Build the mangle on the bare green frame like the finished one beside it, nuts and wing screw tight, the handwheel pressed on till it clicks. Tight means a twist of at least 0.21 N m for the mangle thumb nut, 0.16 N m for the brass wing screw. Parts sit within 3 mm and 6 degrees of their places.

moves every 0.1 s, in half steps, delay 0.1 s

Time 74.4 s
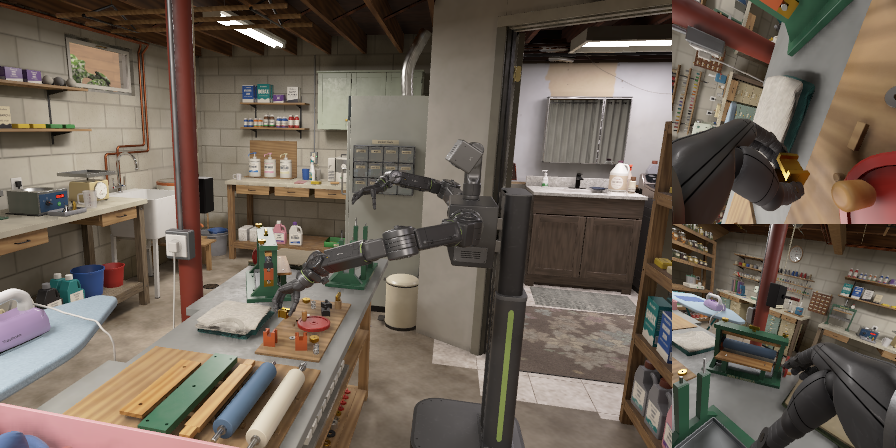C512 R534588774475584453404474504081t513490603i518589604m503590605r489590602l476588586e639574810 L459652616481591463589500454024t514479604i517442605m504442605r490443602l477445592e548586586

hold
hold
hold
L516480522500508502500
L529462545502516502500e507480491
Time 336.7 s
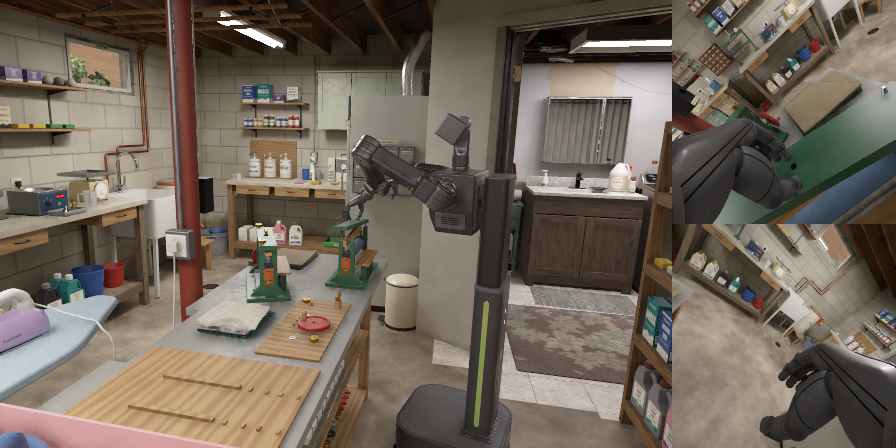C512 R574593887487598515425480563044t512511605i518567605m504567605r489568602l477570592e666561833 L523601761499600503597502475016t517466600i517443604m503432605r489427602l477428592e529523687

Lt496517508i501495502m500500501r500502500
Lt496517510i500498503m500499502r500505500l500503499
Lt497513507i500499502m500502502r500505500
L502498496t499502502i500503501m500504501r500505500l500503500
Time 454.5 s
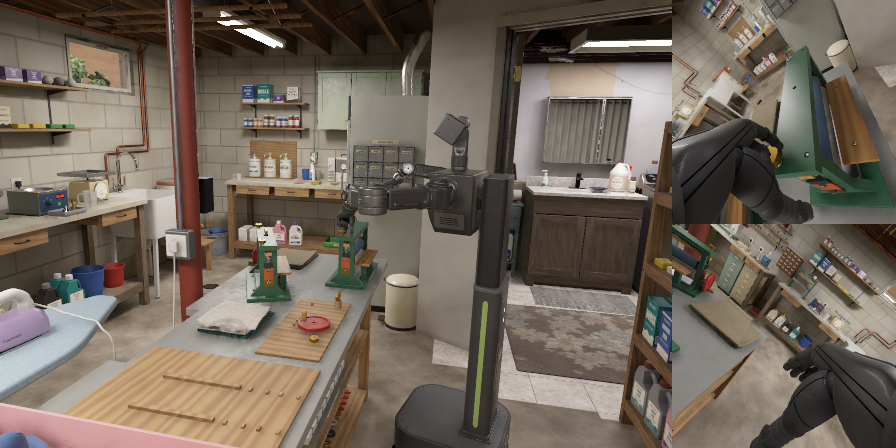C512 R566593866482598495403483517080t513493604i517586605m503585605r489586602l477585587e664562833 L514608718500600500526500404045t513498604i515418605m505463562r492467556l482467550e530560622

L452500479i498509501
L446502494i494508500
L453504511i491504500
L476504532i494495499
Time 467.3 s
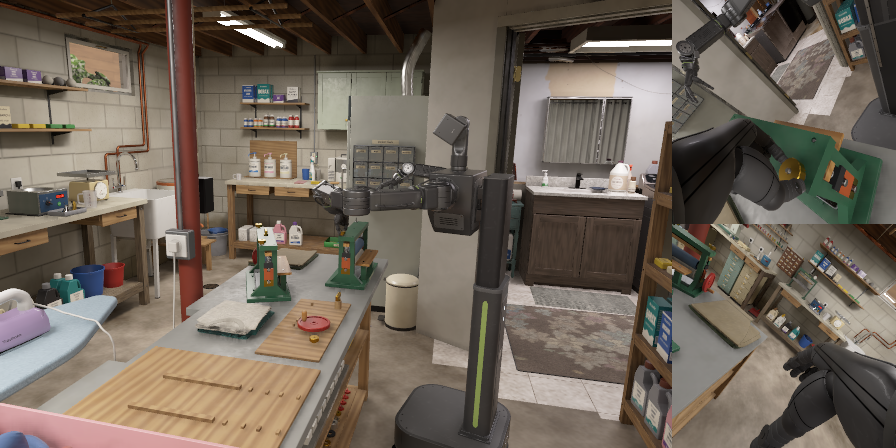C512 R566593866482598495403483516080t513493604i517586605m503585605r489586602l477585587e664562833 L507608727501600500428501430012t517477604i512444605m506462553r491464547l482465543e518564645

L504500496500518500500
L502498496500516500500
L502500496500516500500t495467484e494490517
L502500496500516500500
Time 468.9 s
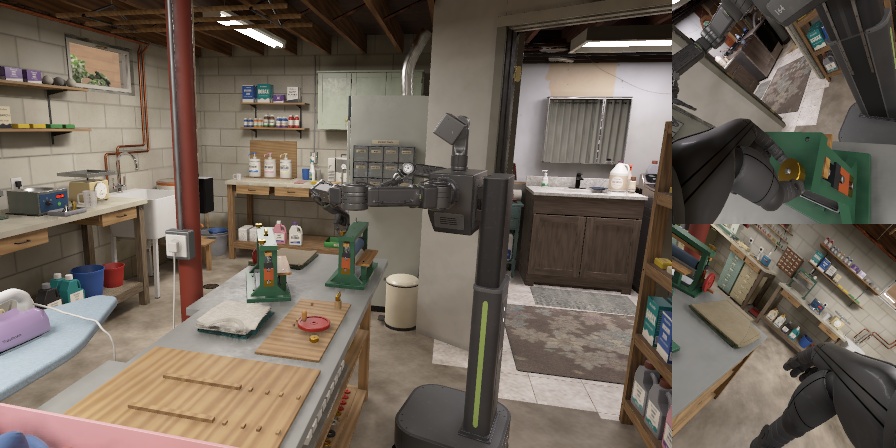C512 R566593866482598495403483516080t513493604i517586605m503585605r489586602l477585587e664561833 L508608727501600500416501445012t515477604i512444605m506462553r491464547l482465543e517561649

L502500496500484502500t500501500i500499500
Lt500501500i500499500
Lt500501500i500498500
Lt500501500i500498500
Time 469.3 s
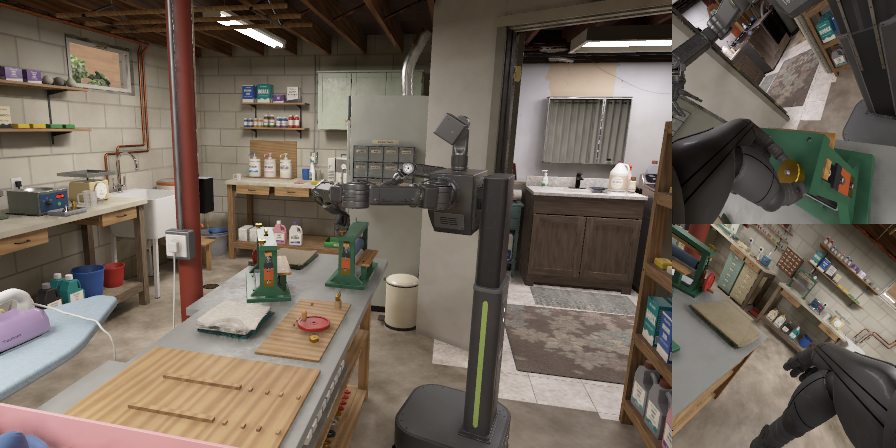C512 R566593866482598495403483516080t513493604i517586605m503585605r489586602l477585587e664561833 L508609727500600500421500439016t515480604i512441605m506462553r491464547l482465543e518559648

Lt500506500i500495500m500500501r500501501l500501501
Lt498508500i500493500m500501505r500502503l500500502
Lt498506500i500496500r500501505l500501503
Lt498502500m500500505l501502505
L500492498m499500505r500500502
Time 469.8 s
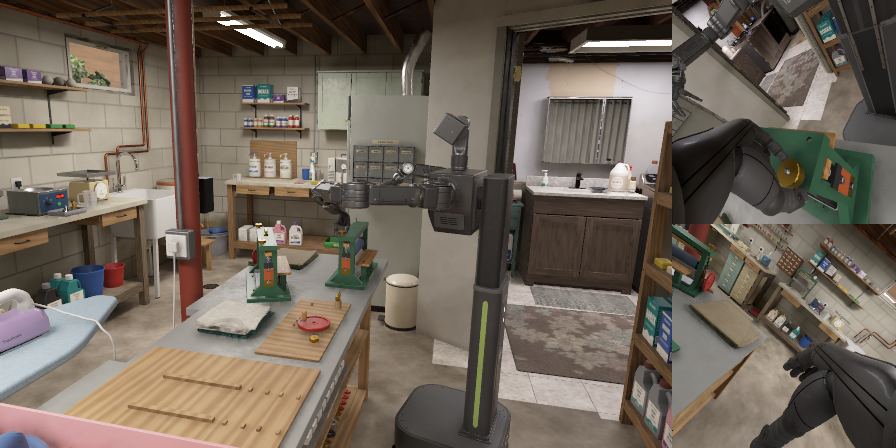C512 R566593866482598495403483516080t513493604i517586605m503585605r489586602l477585587e664561833 L508609727500600500421500439025t514486604i512435606m506463557r491466550l481465545e518559647

L500482498r500500502l500500502e500484504
L500468498m500501503l500500501e499474506
L502456496m500500501r500500502l500500501e502466502
L502458496m500500501r500500502e502472502
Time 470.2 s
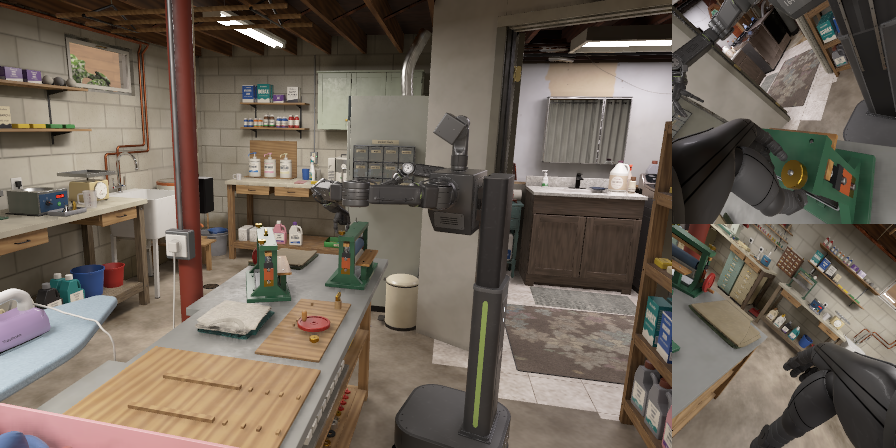C512 R566593866482598495403483516080t513493604i517586605m503585605r489586602l477585587e664561833 L508606727500600500421500439025t513486604i512435606m505463561r491466553l482466548e518557648

Ll500500501
hold
L500494498r500500501
hold
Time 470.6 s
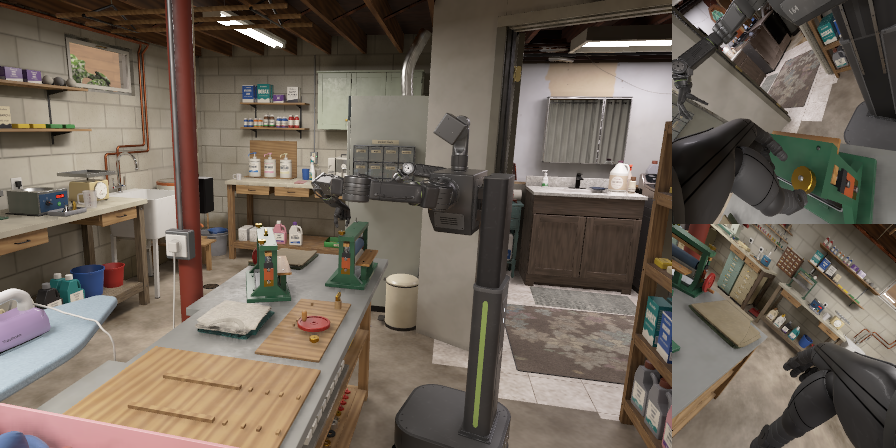C512 R566593866482598495403483516080t513493604i517586605m503585605r489586602l477585587e664561833 L508601727500600500421500439025t513486604i512435606m505463562r491466555l482467550e518553647

hold
hold
Le502482504
Le503464508
Le505452511
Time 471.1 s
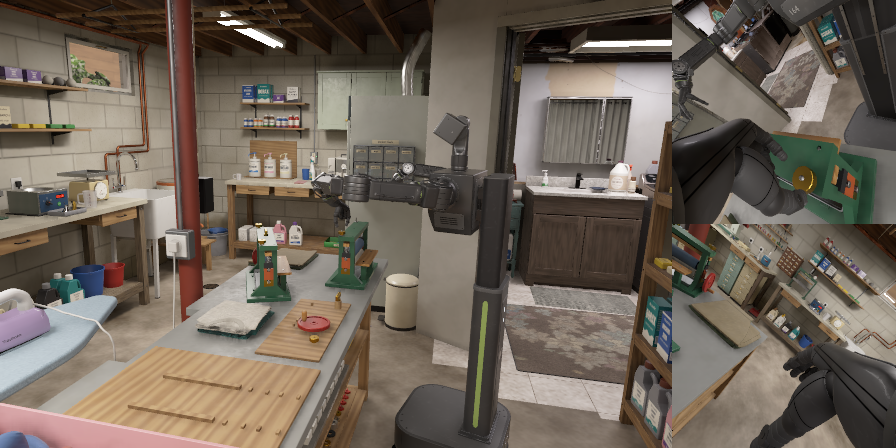C512 R566593866482598495403483516080t513493604i517586605m503585605r489586602l477585587e664561833 L508601727500600500421500439025t513486604i512435606m505463562r491466556l482467550e518553648

Le507446513
L500498498500500500500
Le503472512
hold
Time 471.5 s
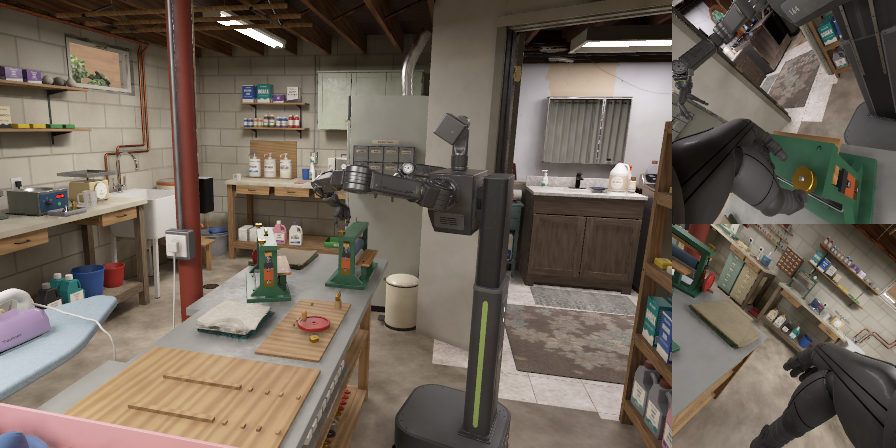C512 R566593866482598495403483516080t513493604i517586605m503585605r489586602l477585587e664561833 L508601727500600500421500439025t513486604i512435606m505463562r491466556l482467550e519545649

hold
L502500496
hold
hold
R500496498
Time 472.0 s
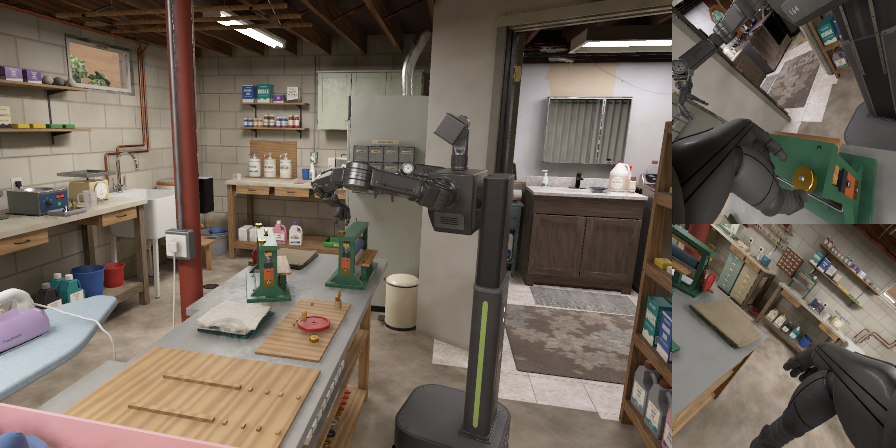C512 R566593866482598495403483516080t513493604i517586605m503585605r489586602l477585587e664561833 L508601727500600500421500439025t513486604i512435606m505463562r491466556l482467550e519543650

R500488498e496492502 L500488498e500490504
R500472496e496476502 L500472498e500474504
R502452496e496458502 L502454498e500458504
R502436496e496448502 L502438496e500448502
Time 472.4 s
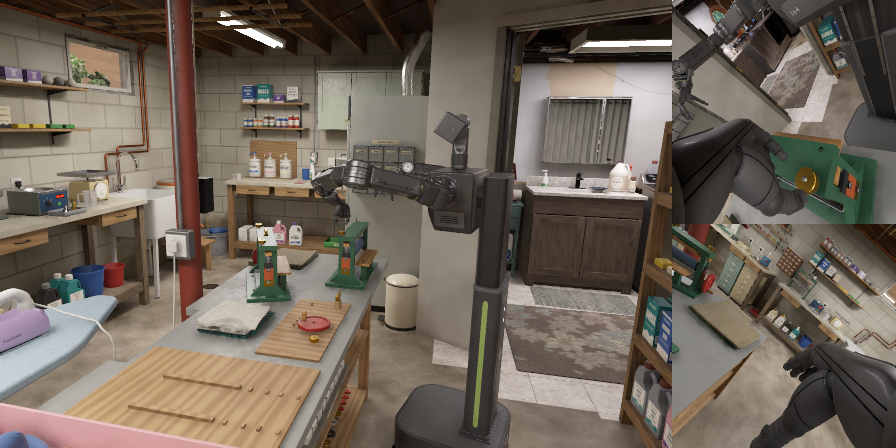C512 R566591866482598495403483516080t513493604i517586605m503585605r489586602l477585587e664560833 L508599727500600500421500439025t513486604i512435606m505463562r491466556l482467550e519542650

R502434496e496446502 L502436496e500444502
R502438498e496444502 L500438496e500444504
R500444498e496448502 L500444498e500448504
R500448498e496450502 L500450498e498452504
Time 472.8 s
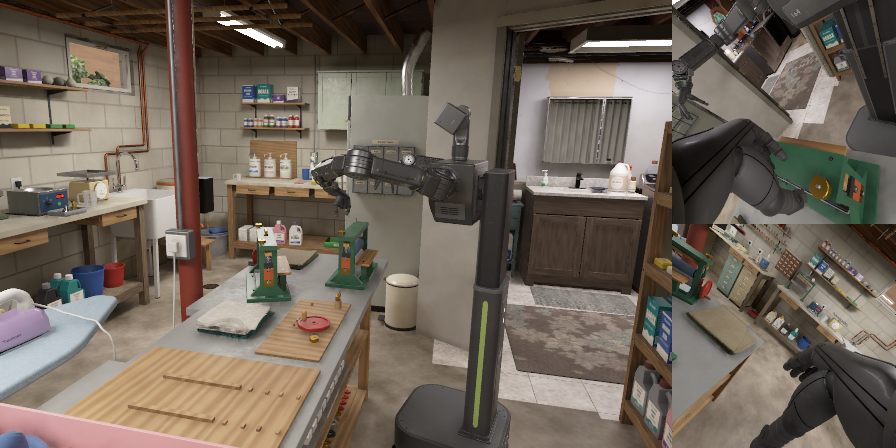C512 R566581866482598495403483516080t513493604i517586605m503585605r489586602l477585587e664551833 L508589727500600500421500439025t513486604i512435606m505463562r491466556l482467550e519533649

R500450498e496448502 L502450498e498450504
R502456496e498446500 L502456496e498450504
R502468496e498460500 L502470496e498462504
hold
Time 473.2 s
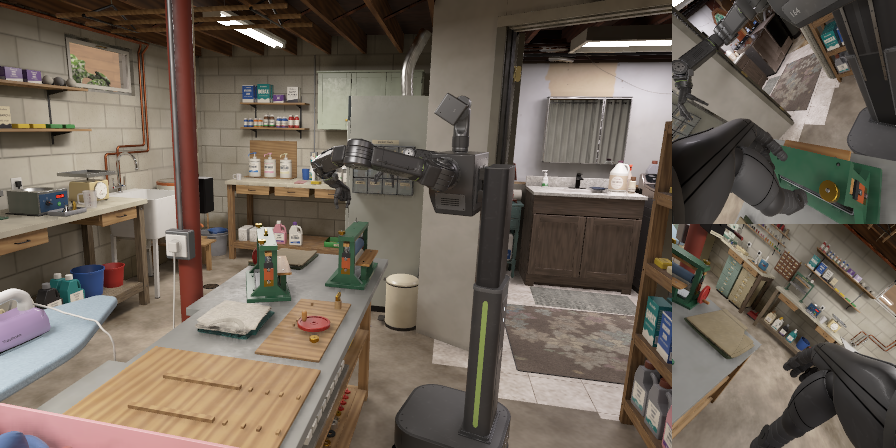C512 R566573866482598495403483516080t513493604i517586605m503585605r489586602l477585587e664543833 L508581727500600500421500439025t513486604i512435606m505463562r491466556l482467550e519524650

hold
hold
hold
hold
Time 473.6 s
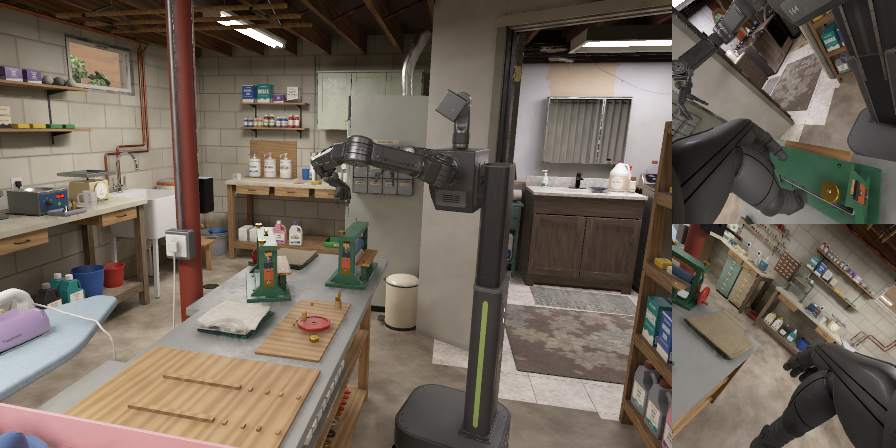C512 R566572866482598495403483516080t513493604i517586605m503585605r489586602l477585587e664540833 L508580727500600500421500439025t513486604i512435606m505463562r491466556l482467550e519522650

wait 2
Le496522498
Le492540495
Le493550491
Le493556493
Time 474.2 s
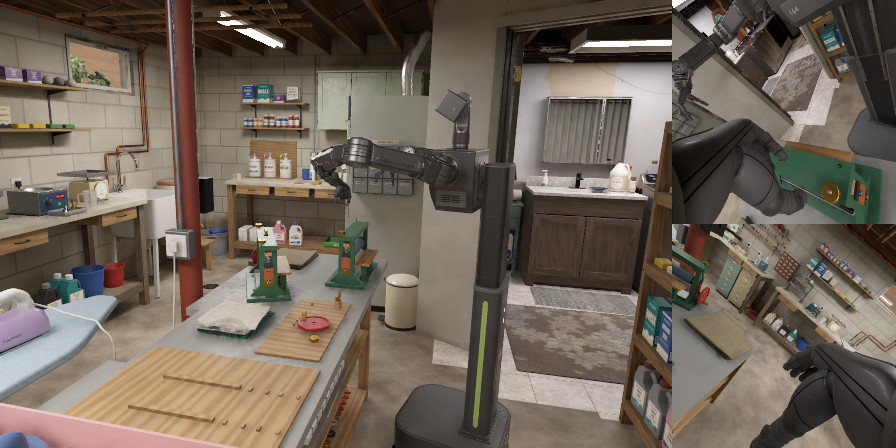C512 R566572866482598495403483516080t513493604i517586605m503585605r489586602l477585587e664540833 L508580727500600500421500439025t513486604i512435606m505463562r491466556l482467550e519524649

hold
hold
hold
hold
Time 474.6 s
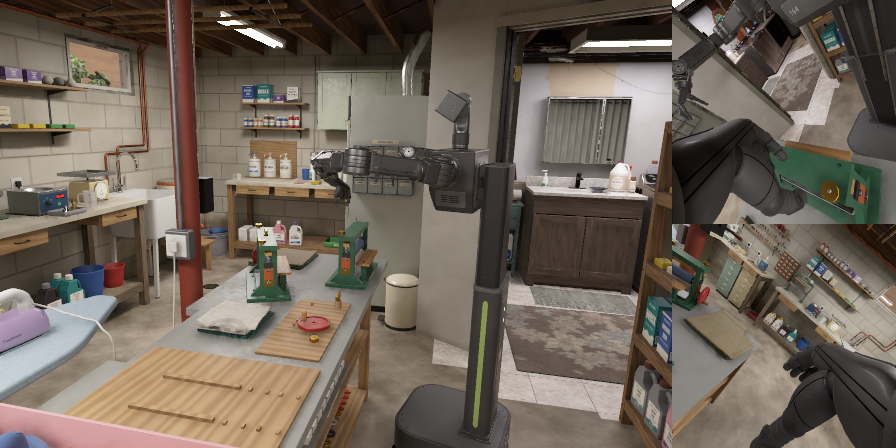C512 R566572866482598495403483516080t513493604i517586605m503585605r489586602l477585587e664540833 L508580727500600500421500439025t513486604i512435606m505463562r491466556l482467550e518531648

hold
hold
hold
Le501474508
Le503458512
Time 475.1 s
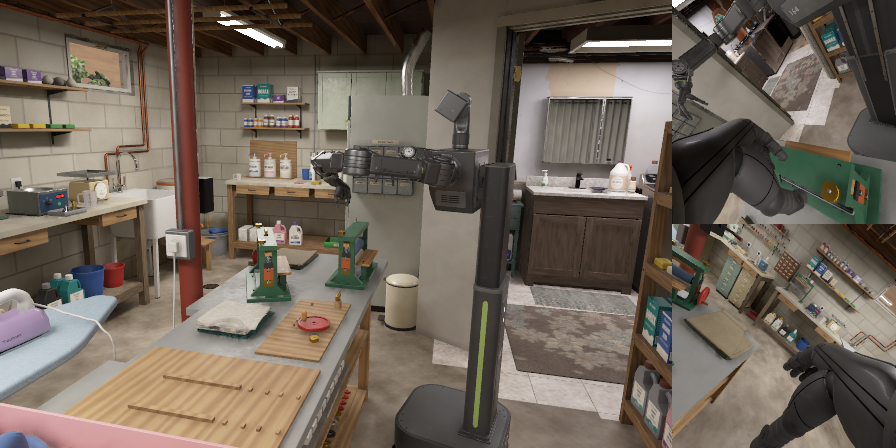C512 R566572866482598495403483516080t513493604i517586605m503585605r489586602l477585587e664540833 L508580727500600500421500439025t513486604i512435606m505463562r491466556l482467550e518531648

Le507444513
Le506450515
hold
hold
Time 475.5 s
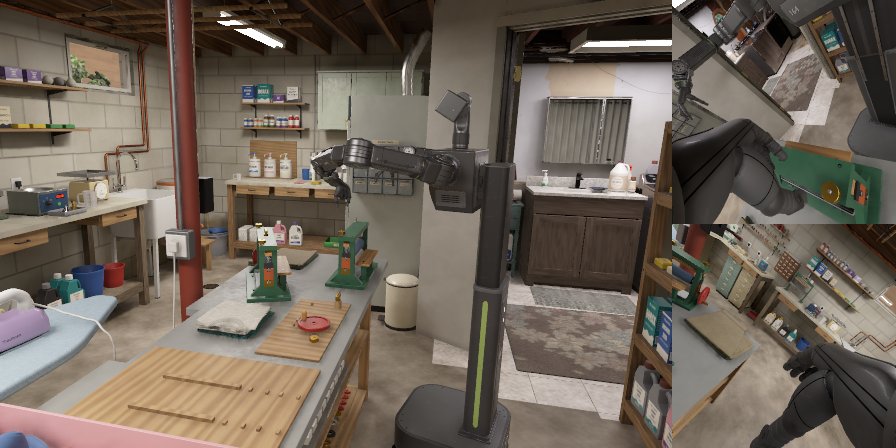C512 R566572866482598495403483516080t513493604i517586605m503585605r489586602l477585587e664540833 L508580727500600500421500439025t513486604i512435606m505463562r491466556l482467550e519524649

hold
hold
hold
B501497500
B502486499
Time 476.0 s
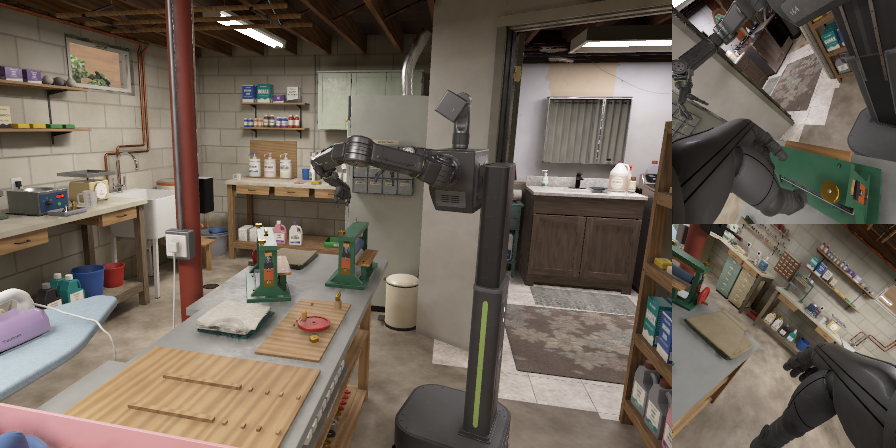C512 R566572866482598495403483516080t513493604i517586605m503585605r489586602l477585587e664540833 L508580727500600500421500439025t513486604i512435606m505463562r491466556l482467550e519522650

L502498500 B504473498
B506467498
B506472498
B503484498
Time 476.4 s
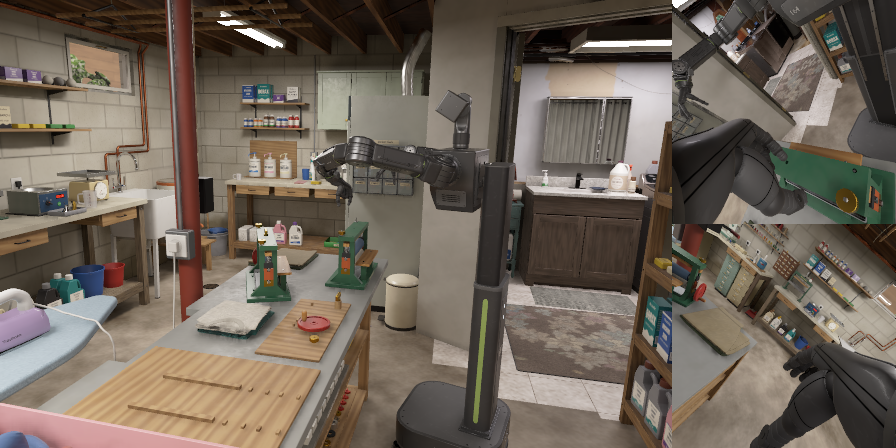C512 R570572874482598496403483517080t513493604i517586605m503585605r489586602l477585587e667540842 L511580736500600500421500439025t513486604i512435606m505463562r491466556l482467550e522522660

hold
hold
hold
hold
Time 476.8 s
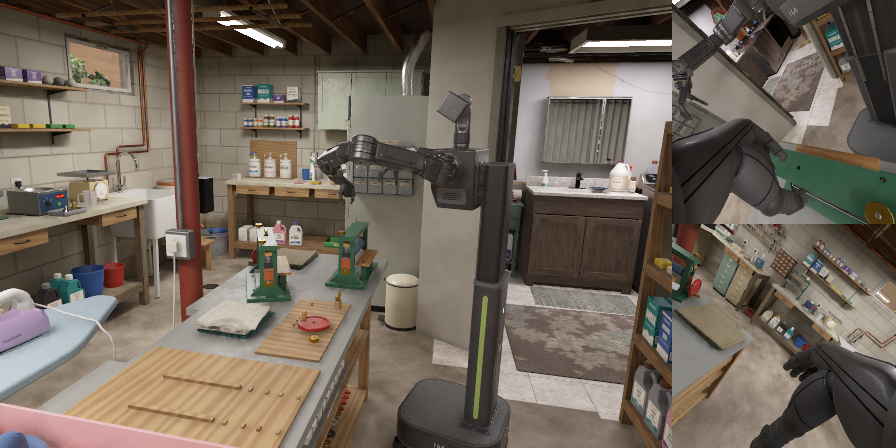C512 R572572879481598495403482517080t513493604i517586605m503585605r489586602l477585587e669540846 L512580741500600500420500440025t513486604i512435606m505463562r491466556l482467550e524522663

hold
hold
hold
hold
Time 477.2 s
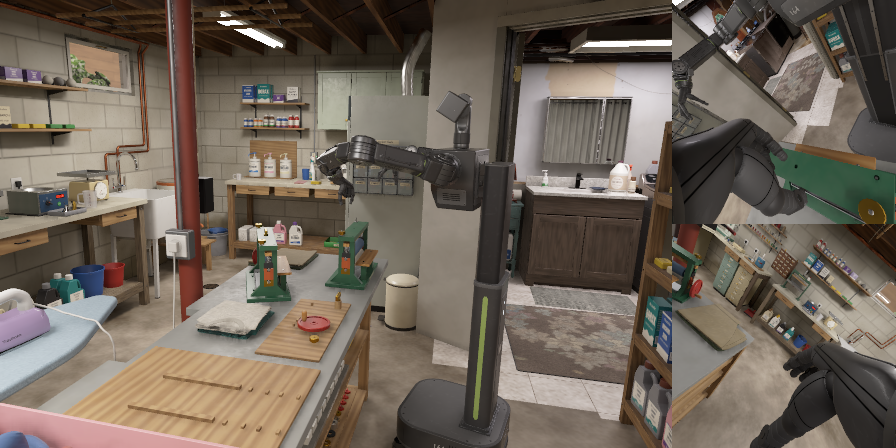C512 R572572880482598495403483517080t513493604i517586605m503585605r489586602l477585587e669540846 L512580741500600500420500439025t513486604i512435606m505463562r491466556l482467550e523522664

hold
hold
hold
hold
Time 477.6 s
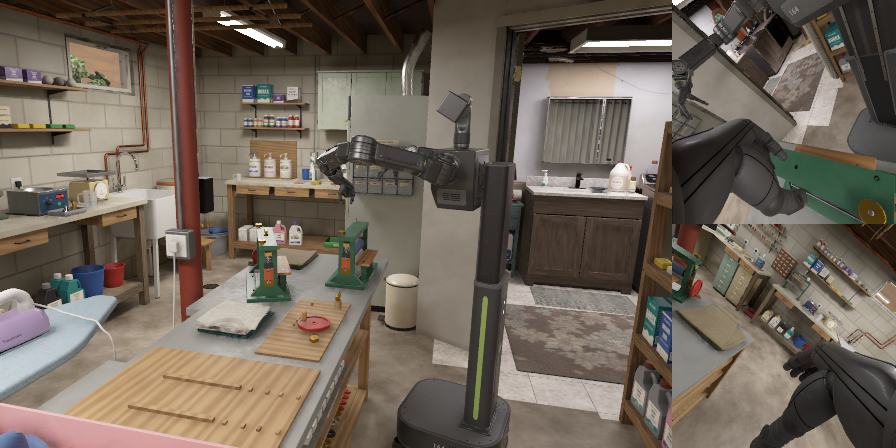C512 R572572879482598496403483517080t513493604i517586605m503585605r489586602l477585587e669540846 L512580740500600500420500439025t513486604i512435606m505463562r491466556l482467550e523522663

hold
hold
Le496522496
Le493542493
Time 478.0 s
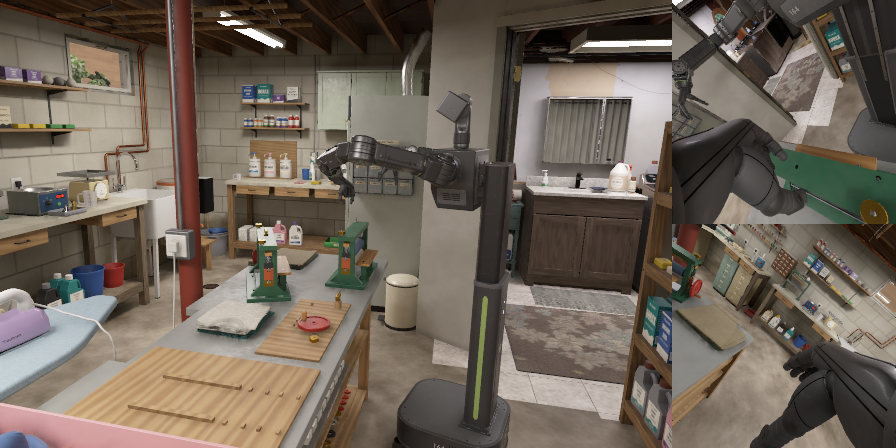C512 R572572879482598495403483517080t513493604i517586605m503585605r489586602l477585587e669540846 L512580741500600500420500439025t513486604i512435606m505463562r491466556l482467550e523522663

Le491556493
Le493554493
hold
hold
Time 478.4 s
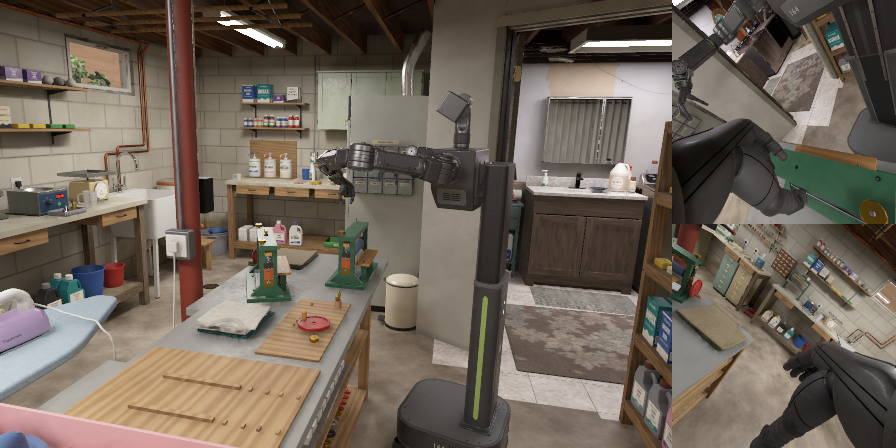C512 R572572879482598496403483517080t513493604i517586605m503585605r489586602l477585587e669540846 L512580741500600500420500440025t513486604i512435606m505463562r491466556l482467550e522529662

Le498514502
hold
hold
hold
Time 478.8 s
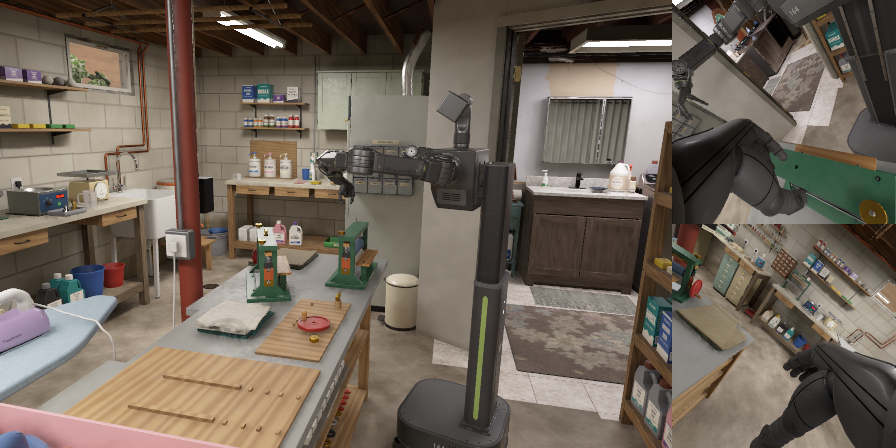C512 R572572879482598496403483517080t513493604i517586605m503585605r489586602l477585587e669540846 L512580741500600500420500440025t513486604i512435606m505463562r491466556l482467550e522532661

hold
B503501500
B512503500
B525506500
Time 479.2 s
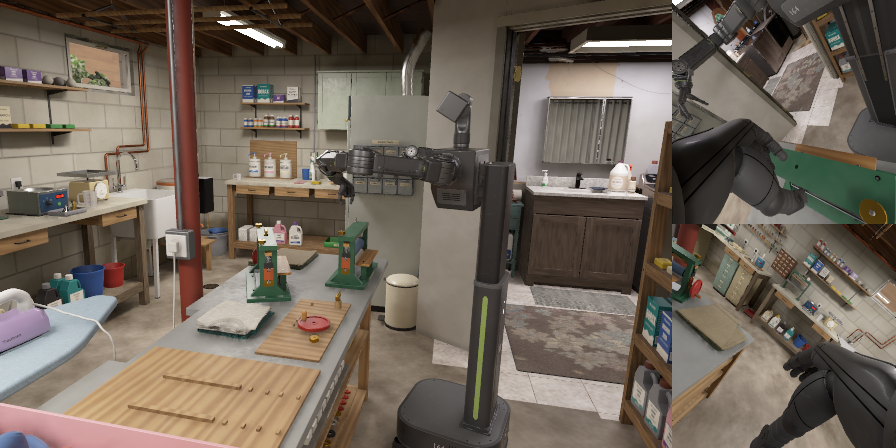C512 R572572879481598496403482517080t513493604i517586605m503585605r489586602l477585587e669540846 L512580741500600500420500439025t513486604i512435606m505463562r491466556l482467550e522532662

B534509500
B535509500
B529507500
B517504500
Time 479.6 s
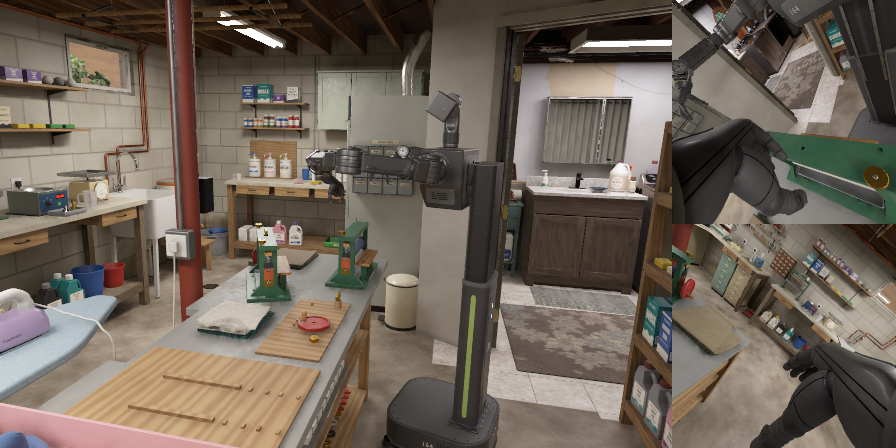C512 R558572883482598495403483517080t513493604i517586605m503585605r489586602l477585587e656540850 L499580745500600500420500440025t513486604i512435606m505463562r491466556l482467550e509532665

hold
hold
hold
hold
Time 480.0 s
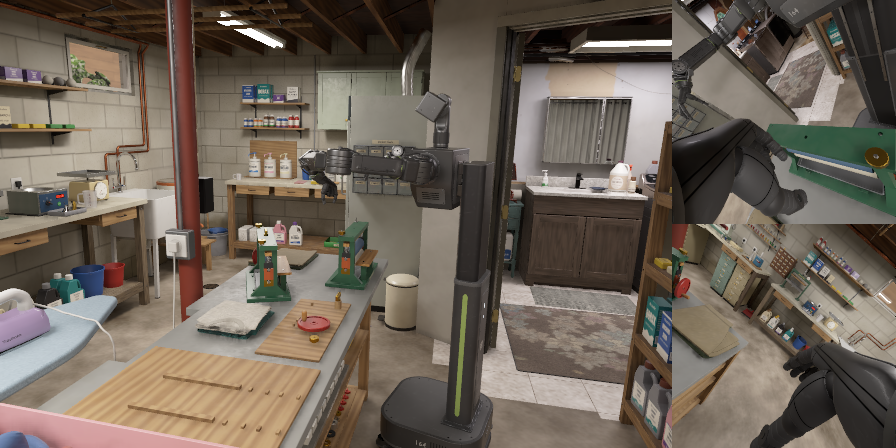C512 R554572884482598496403483517080t513493604i517586605m503585605r489586602l477585587e653540850 L494580746500600500420500439025t513486604i512435606m505463562r491466556l482467550e505532665

hold
hold
hold
hold
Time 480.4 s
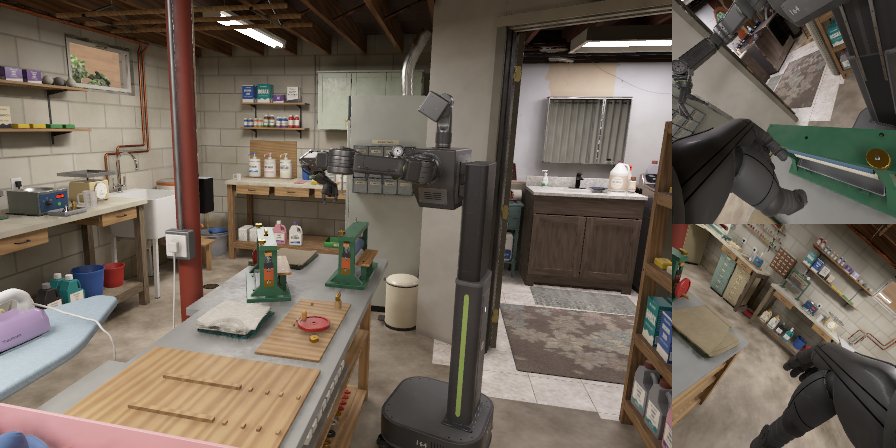C512 R554573884482598495403483517080t513493604i517586605m503585605r489586602l477585587e652540851 L494580746500600500420500440025t513486604i512435606m505463562r491466556l482467550e505532666

hold
hold
hold
hold
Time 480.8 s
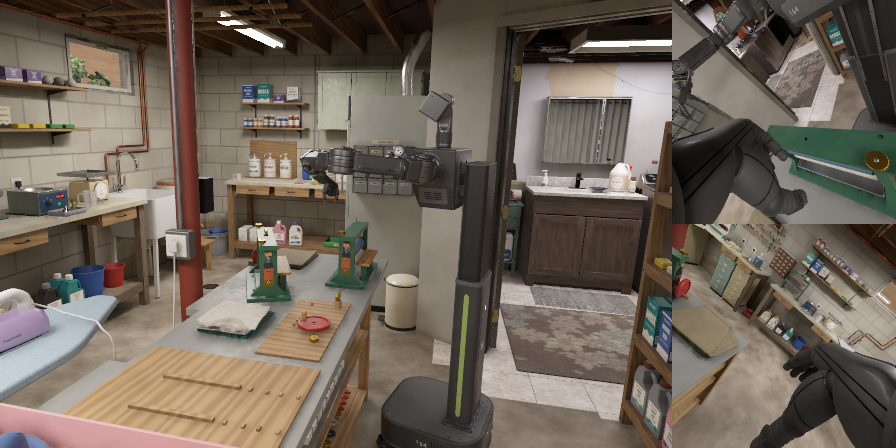C512 R555572884481598496403482517080t513493604i517586605m503585605r489586602l477585587e652540851 L496579745500600500420500440025t513486604i512435606m505463562r491466556l482467550e505532666

R500498498 Le499490506
Le501472508
Le503460510
Le504450515
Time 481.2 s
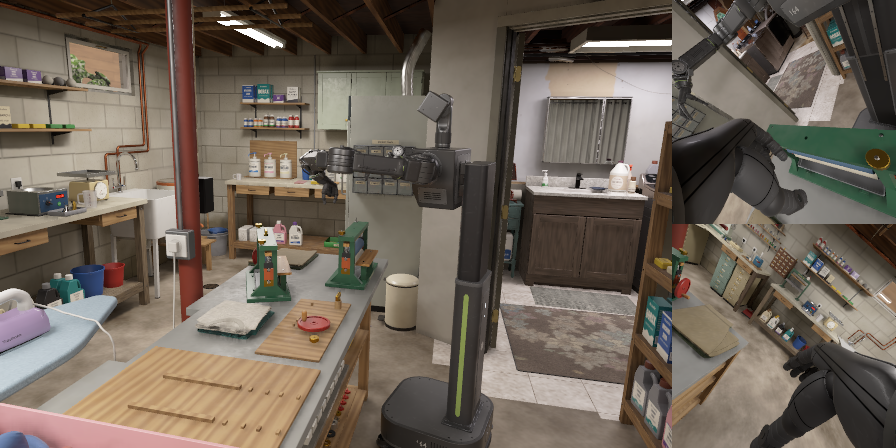C512 R554572884482598495403483517080t513493604i517586605m503585605r489586602l477585587e652540851 L495580746500600500420500440025t513486604i512435606m505463562r491466556l482467550e505530666

Le506450515
hold
hold
hold
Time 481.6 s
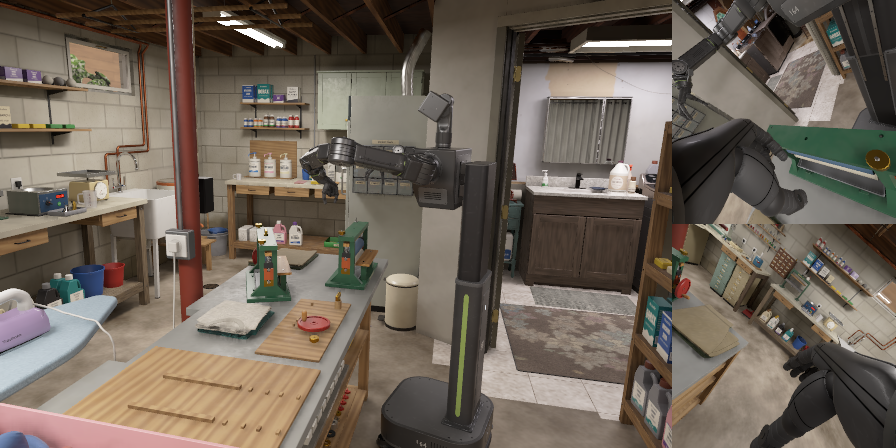C512 R555572884482598495403483517080t513493604i517586605m503585605r489586602l477585587e652540851 L495580746500600500420500440025t513486604i512435606m505463562r491466556l482467550e506523668

hold
L502498496
hold
Lt499501500i500499500
L498506484498490500500
L490516461494476497500
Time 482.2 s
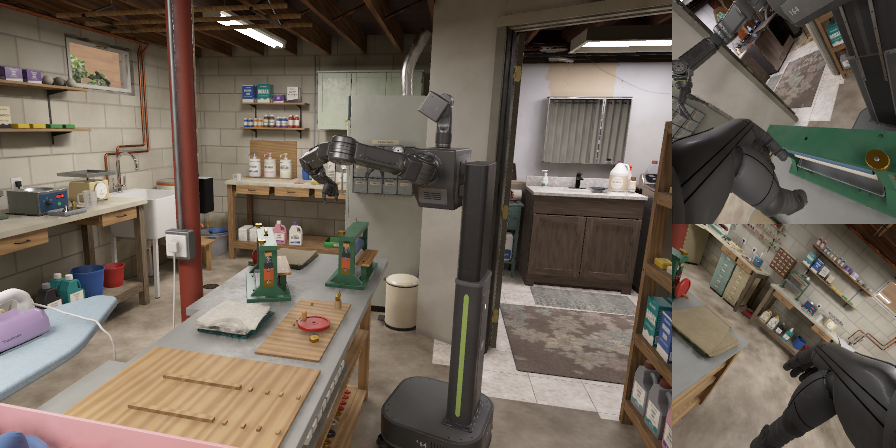C512 R555572884482598496403483517080t513493604i517586605m503585605r489586602l477585587e652540851 L495580745500600500420500439025t513486604i512435606m505463562r491466556l482467550e506522668

L481530436488460497500
L473540415484446496500
L466548402483438494500
L465550396481434494500e527538418
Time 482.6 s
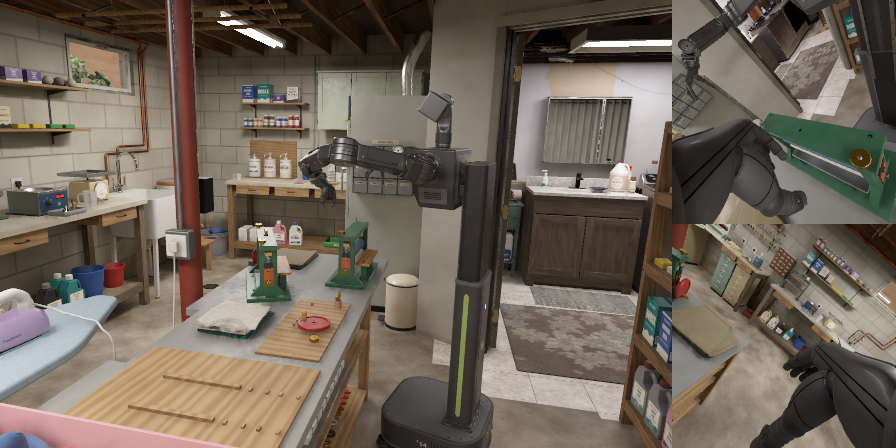C512 R555572884482598495403483517080t513493604i517586605m503585605r489586602l477585587e652540851 L493583739501600496430498429026t512487604i512434606m505463562r491466556l482467550e508524660

L463552393481432494500
L463552393481430494500
L464550391481430494500
L465550392482430496500
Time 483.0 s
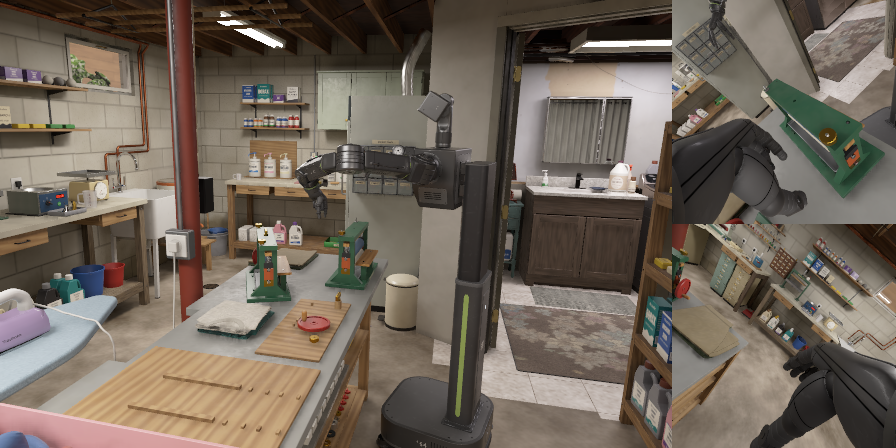C512 R554572884482598495403483517080t513493604i517586605m503585605r489586602l477585587e652540851 L486592721509599486465490407026t512487604i512434606m505463562r491466556l482467550e513529647

L468550390482430496500
L468548390482430496500e545534438
L470548390482430496500e544536444
L470546390482430498500
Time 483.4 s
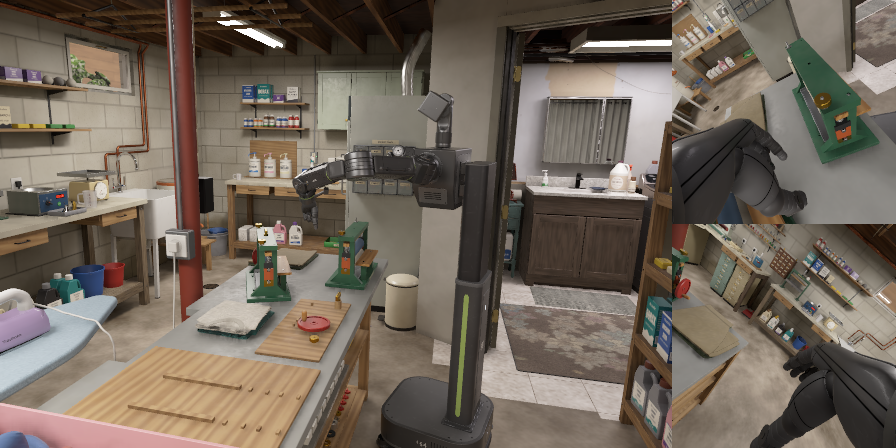C512 R555572884482598495403483517080t513493604i517586605m503585605r489586602l477585587e652540851 L481600703518597482503481402026t512487604i512434606m505463562r491466556l482467550e520534636

L472544390484430498500
L474544389484430498500
L476544389484428500500
L476544389484428500500
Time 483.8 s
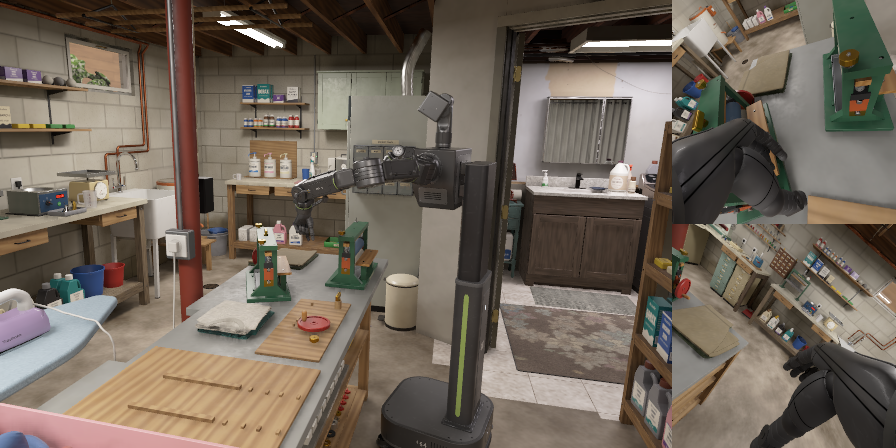C512 R554572884482598496403483517080t513493604i517586605m503585605r489586602l477585587e652540851 L476608685528595483540472412026t512487604i512434606m505463562r491466556l482467550e527539628

L480542389484430502500
L482542389484430502500
L484540390486430502500
L486540390485430504500
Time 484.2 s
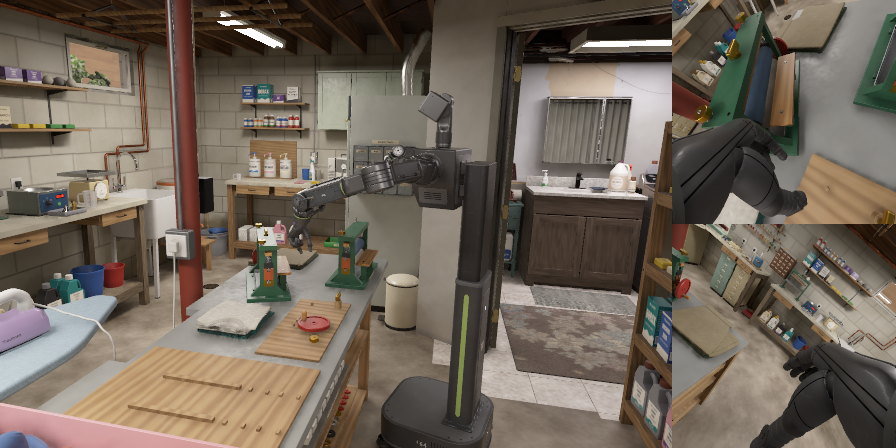C512 R554572884482598496403483517080t513493604i517586605m503585605r489586602l477585587e652540851 L472615668534593487570466438026t512487604i512434606m505463562r491466556l482467550e534542623

L490540390485428504500
L494540393485428506500
L496540393485430506500
L500540393485430508500
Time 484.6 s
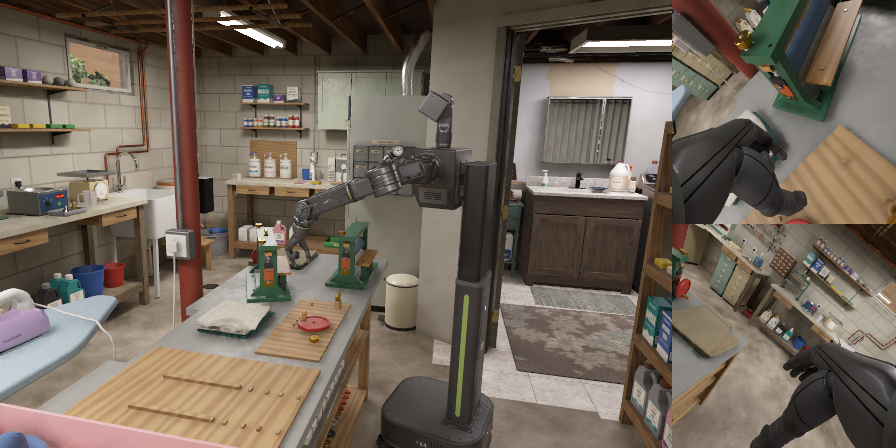C512 R554572884482598496403483517080t513493604i517586605m503585605r489586602l477585587e652540851 L470622650536593494589464473026t512487604i512434606m505463562r491466556l482467550e539543619

L501540394485430508500
L505538396487430511500
L509538396487430513500
L513538399487430513500
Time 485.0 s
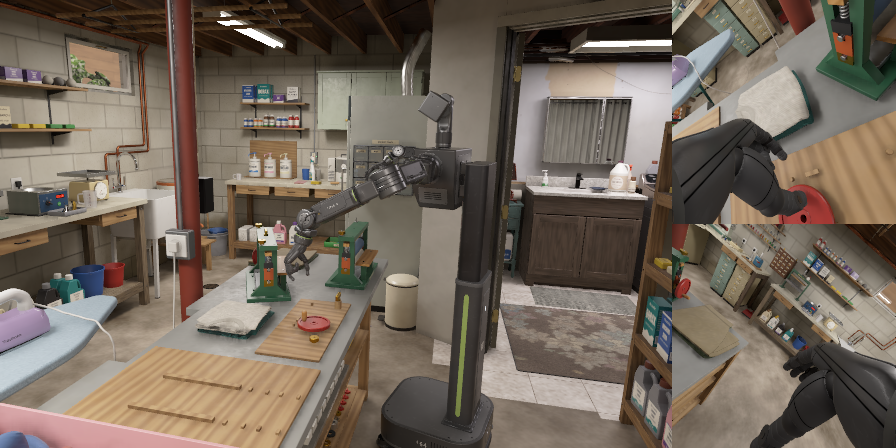C512 R554572884482598496403483517080t513493604i517586605m503585605r489586602l477585587e652540851 L470628633533594501594467513026t512487604i512434606m505463562r491466556l482467550e541544618

L519540399485430512500
L523540402486430515500
L526540404484430516500
L532542407486430517500
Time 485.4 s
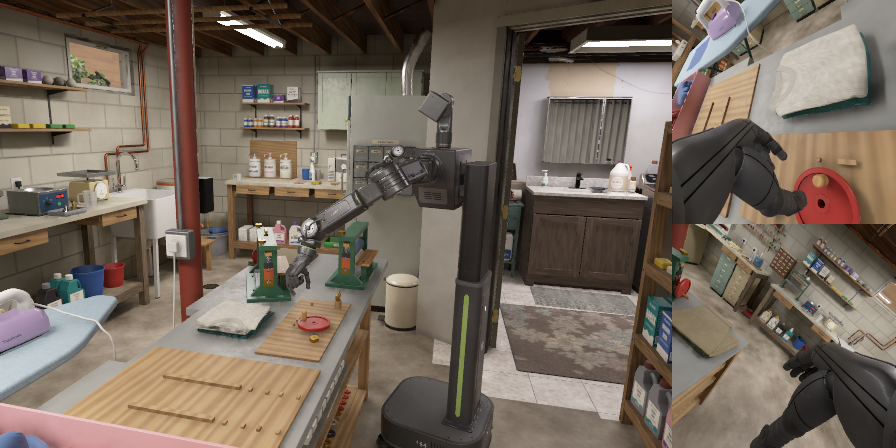C512 R554572884482598496403483517080t513493604i517586605m503585605r489586602l477585587e652540851 L472635617525597505583476550026t512487604i512434606m505463562r491466556l482467550e542544617

L536542407486430519500
L540542410486432521500
L543542416486434521500
L547540421486438519500
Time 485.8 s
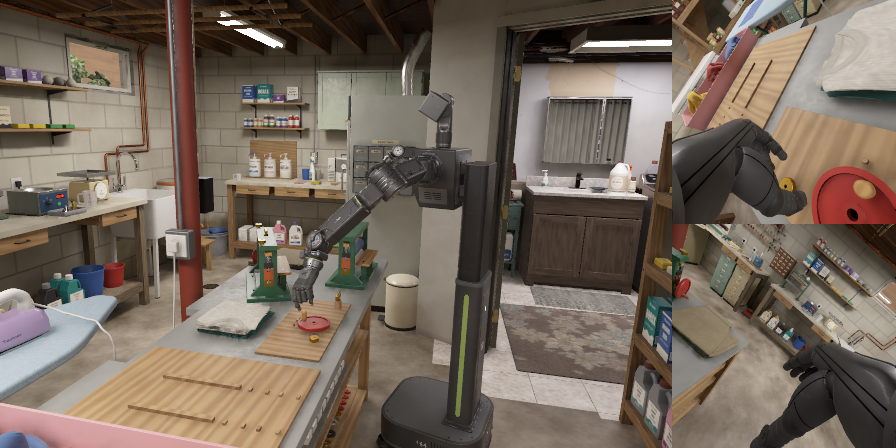C512 R554572884482598496403483517080t513493604i517586605m503585605r489586602l477585587e652540851 L476641604515599506563486577026t512487604i512434606m505463562r491466556l482467550e541545618

L543534434488446517500
L538528448490456515500
L528520465493470511500
hold
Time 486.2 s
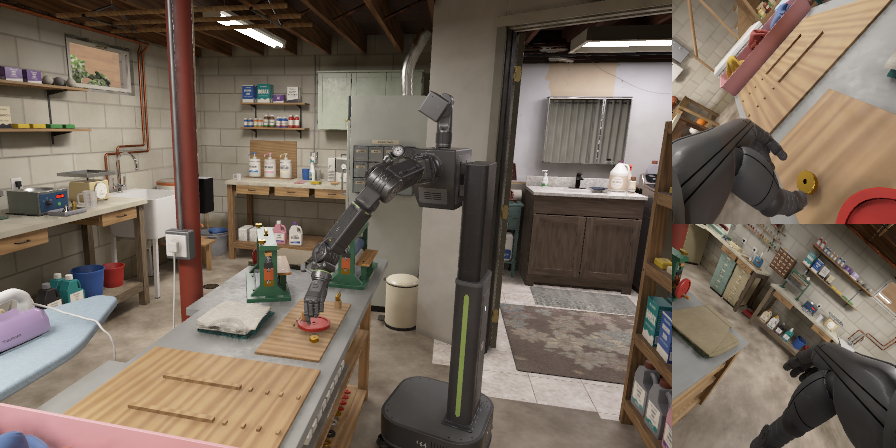C512 R554572884482598496403483517080t513493604i517586605m503585605r489586602l477585587e652540851 L483648591503600502532497595026t512487604i512434606m505463562r491466556l482467550e537546620

hold
hold
hold
hold
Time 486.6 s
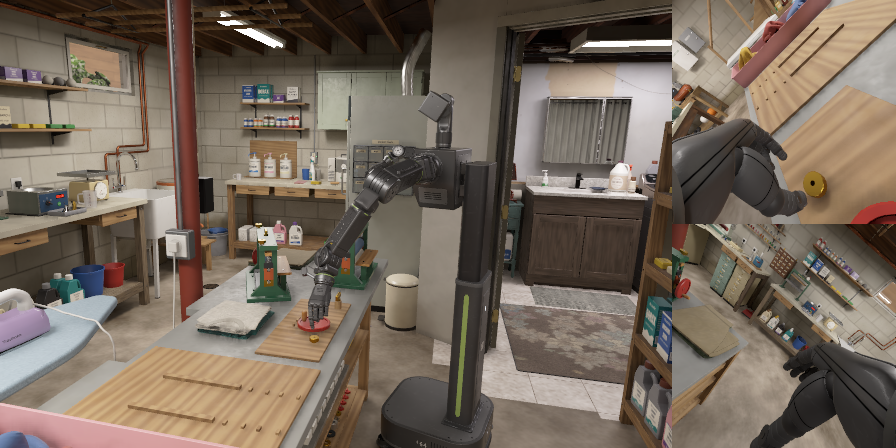C512 R554572884482598496403483517080t513493604i517586605m503585605r489586602l477585587e652540851 L485650588500600500525500597026t512487604i512434606m505463562r491466556l482467550e536547621

hold
hold
hold
L502500502
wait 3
L500518502
L500536504
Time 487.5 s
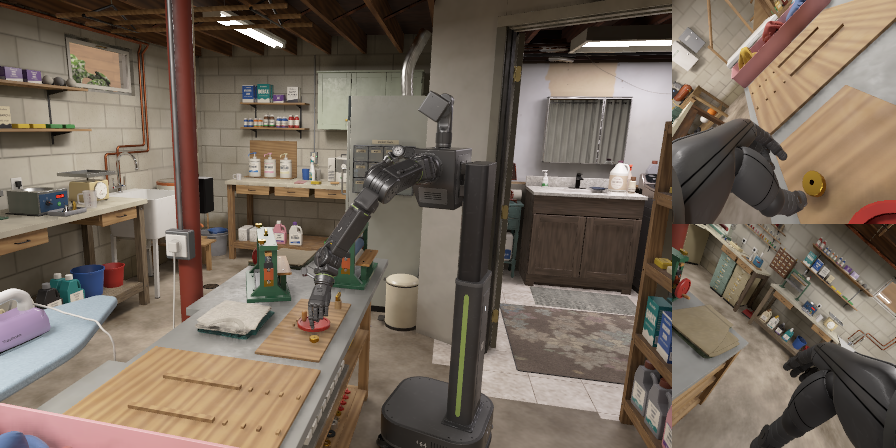C512 R554572884482598496403483517080t513493604i517586605m503585605r489586602l477585587e652540851 L485650589500600500525500597026t512487604i512434606m505463562r491466556l482467550e536547621

L497552506e460538536
L500556504e466546535
L502552502e475548529
L504542500
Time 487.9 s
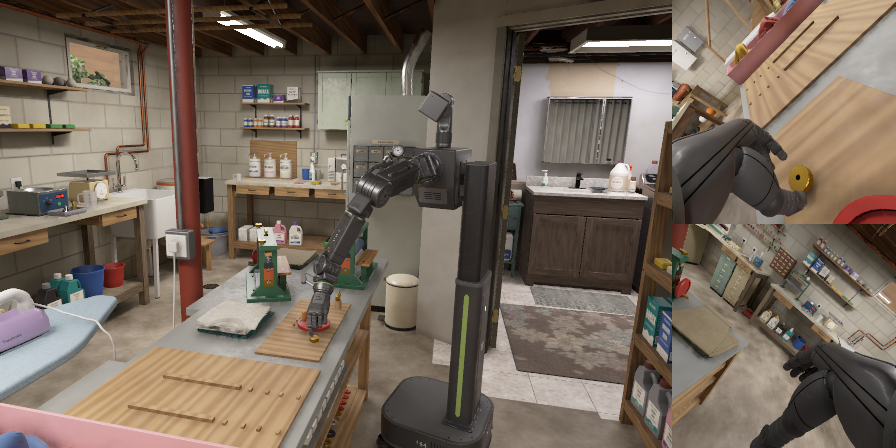C512 R554572884482598496403483517080t513493604i517586605m503585605r489586602l477585587e652540851 L484658589500600500525500597026t512487604i512434606m505463562r491466556l482467550e531551626

L504526500
L502512500
hold
hold
